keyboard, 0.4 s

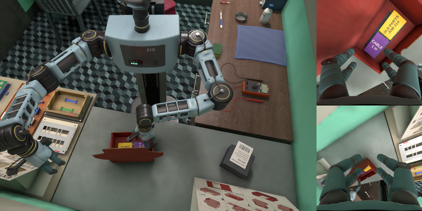R -398 719 159, 11 99 -9, -78 14 61, 34, tips 18 -25 131, 19 25 131, -19 25 131, -19 -25 131. L -91 913 296, -8 98 -17, -63 9 77, 63, tips 18 40 131, 19 -40 131, -19 -40 131, -19 40 131. Base. Camera 1834, -3 88 47, 100 3 0

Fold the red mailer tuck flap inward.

R> d69 w32 i17 e21 l24 L> d24 r2 s1 k7 q34 j7
